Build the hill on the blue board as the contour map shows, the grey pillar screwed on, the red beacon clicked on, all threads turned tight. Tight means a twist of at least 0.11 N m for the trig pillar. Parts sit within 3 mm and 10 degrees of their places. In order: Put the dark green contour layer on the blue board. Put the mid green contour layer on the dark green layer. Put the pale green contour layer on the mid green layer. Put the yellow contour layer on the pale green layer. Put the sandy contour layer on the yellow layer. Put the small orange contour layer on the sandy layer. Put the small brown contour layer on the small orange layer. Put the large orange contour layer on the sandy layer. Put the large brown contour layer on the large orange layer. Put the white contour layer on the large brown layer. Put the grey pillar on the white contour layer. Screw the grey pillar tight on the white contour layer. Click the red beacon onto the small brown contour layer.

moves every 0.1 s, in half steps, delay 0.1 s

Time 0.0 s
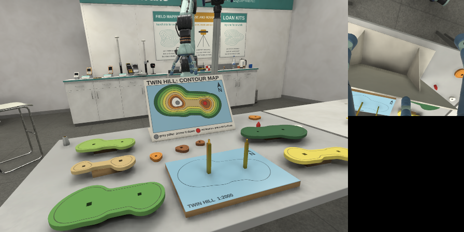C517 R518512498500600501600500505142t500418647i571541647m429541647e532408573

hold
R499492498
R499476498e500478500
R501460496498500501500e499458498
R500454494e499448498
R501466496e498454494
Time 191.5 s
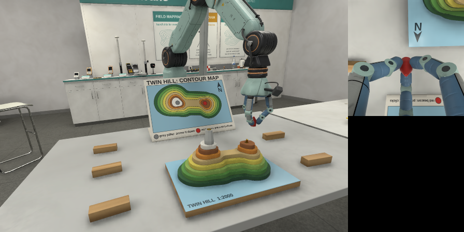C517 R564550386500600501406500535013t500486646i513507646m488507646e533434446

R444476406500522500500
R459482430500514500500
R474488453
R487494476498502502500
hold
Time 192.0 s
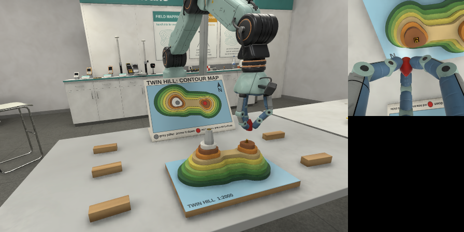C517 R553545366500600501412500548013t500486646i513507646m488507646e528441438

hold
R500500500
R500500498
R494502490
R489506482
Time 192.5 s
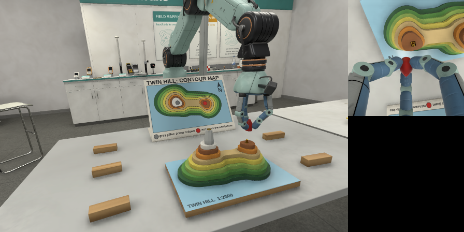C517 R552545365500600500412500548013t500486646i513507646m488507646e528442438

R487508478
R489510480
R493512486m519488488
R496512492
R498512498498500500500
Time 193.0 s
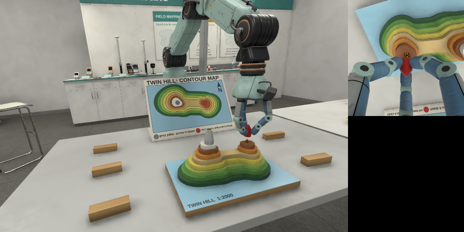C517 R550548360500600501412500548013t500486646i513507646m487507646e527447435

R500514500
R500514500
R500512500
R500508500
hold
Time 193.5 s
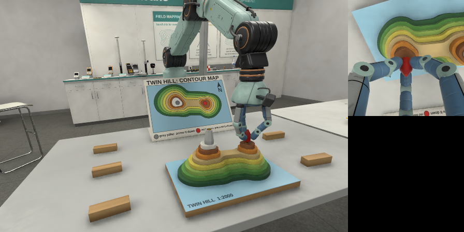C517 R550551360500600500412500548013t500486646i513507646m487507646e527448434

hold
hold
R500504500
R500510500
R500512500
R500512500
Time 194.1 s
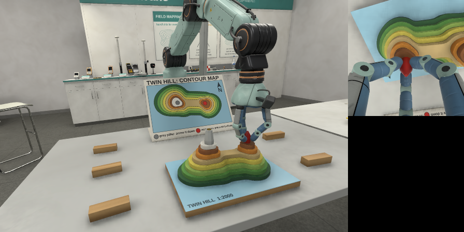C517 R550552360500600499412500548013t500486646i513507646m487507646e527448434

hold
R500510500502500500500i481487488
hold
hold
R500504500
R500498500
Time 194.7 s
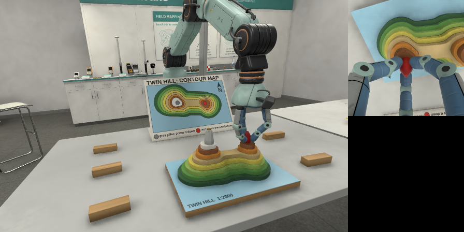C517 R550552360500600500412500548013t500486646i513507646m487507646e527449434

R500498500
R500498500
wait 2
R500482500
R500470500
R500476502
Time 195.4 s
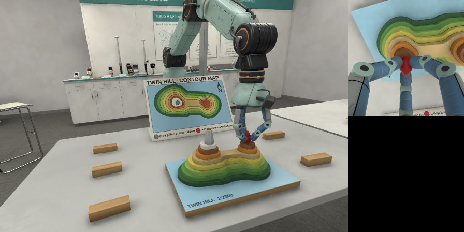C517 R550549360500600500412500548013t500485646i513507646m487507646e527447435

R500494502
hold
hold
R500502500
R500504500
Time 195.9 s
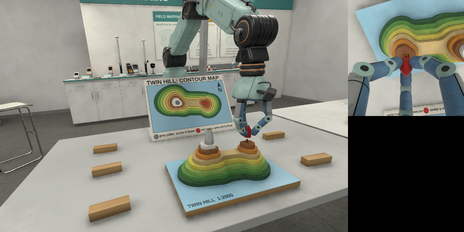C517 R550547360500600500412500548013t500485646i513507646m487507646e527446435

R500510500
R500514500
R500514500
R500512500
hold
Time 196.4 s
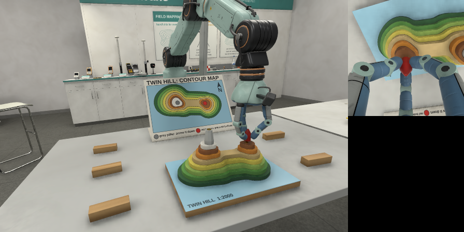C517 R550550360500600500412500548013t500485646i513507646m487507646e527448434

hold
hold
R500502500
R500508500
R500514500
R500514500
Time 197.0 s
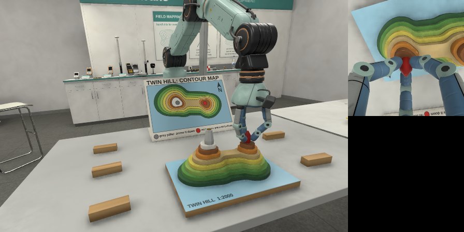C517 R550552360500600500412500548013t500486646i513507646m487507646e527449434

R500516500
hold
R500516500
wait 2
R500506500
R500498500
R500498500
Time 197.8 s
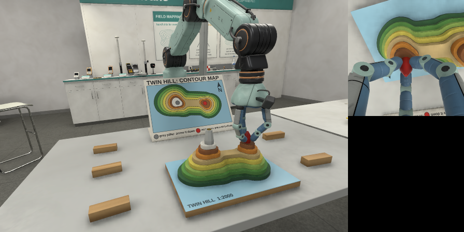C517 R549552360500600500412500548013t500486646i513507646m488507646e527449434

hold
Rt500517491i480488487
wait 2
R500484500
R500470500
R500474502
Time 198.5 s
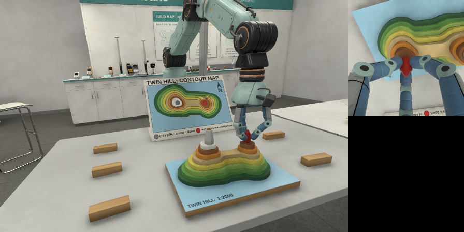C517 R550548360500600500412500548013t500486646i513507646m487507646e527447435

hold
hold
hold
R500502500
R500504500
R500510500
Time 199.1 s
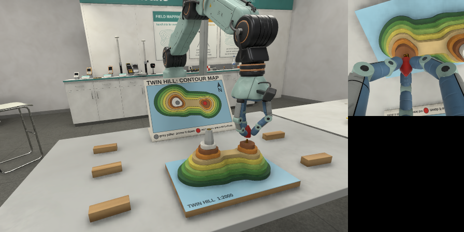C517 R550547360500600500412500548013t500486646i513507646m487507646e527447435

R500514500
R500514500
R500512500
hold
R500502500
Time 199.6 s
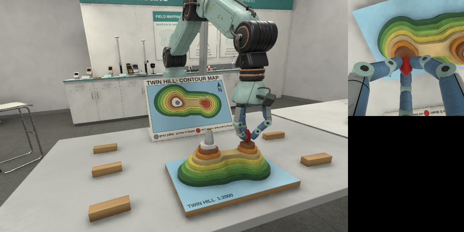C517 R550551360500600500412500548013t500486646i513507646m487507646e527448434

hold
hold
R500510500
R500518500
R500518500
R500522500
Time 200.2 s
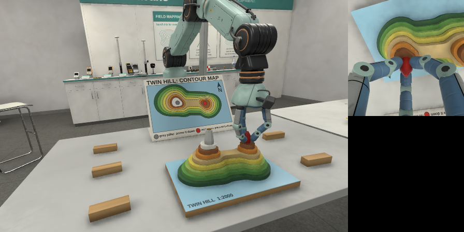C517 R550552360500600500412500548013t500486646i513507646m487507646e527449434

hold
Rt500515492m520488487
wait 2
R500510500
R500500500
R500498500
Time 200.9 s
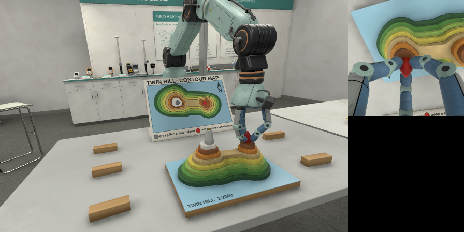C517 R549552360500600500412500548013t500486646i513507646m488507646e527449434

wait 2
Rt500508496i489494494m511494494
Rt500501500i499500500m501500500
Rt500498500i502501500m498501500
Rt500496500i503502500m497502500
Rt500490500i508505500m492505500
Rt500490500i509505500m492505500
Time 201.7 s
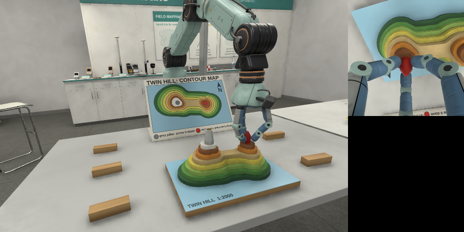C517 R549551360500600500412500548023t500480646i517510646m483510646e527449434

Rt500494500i506503500
hold
R500490500
R500474500
R500452500
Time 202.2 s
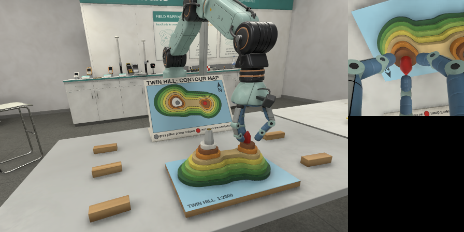C517 R550549360500600500412500548036t500474646i522513646m477513646e527447435

R500432502
R500416502
R500404500
R500412500
R500434500
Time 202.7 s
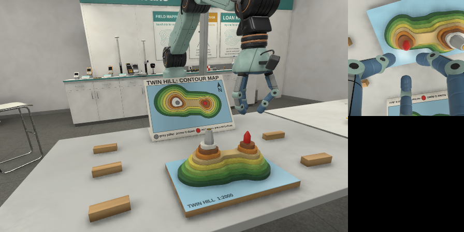C517 R550526360500600500412500548036t500474646i522513646m477513646e525438440

R500462500
R500486500
hold
hold
hold
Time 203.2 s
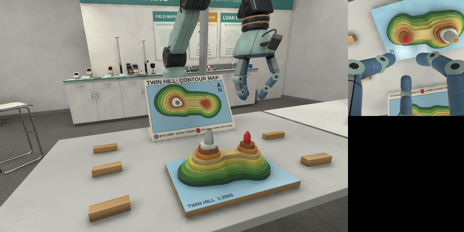C517 R550521360500600500412500548036t500474646i522513646m477513646e525436441

hold
hold
hold
hold
hold
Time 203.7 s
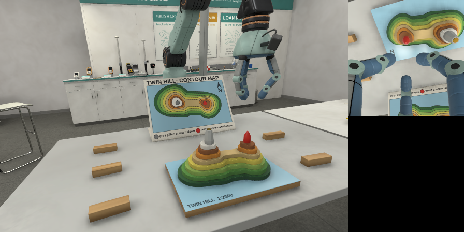C517 R550522360500600500412500548036t500474646i522513646m477513646e525437441

done
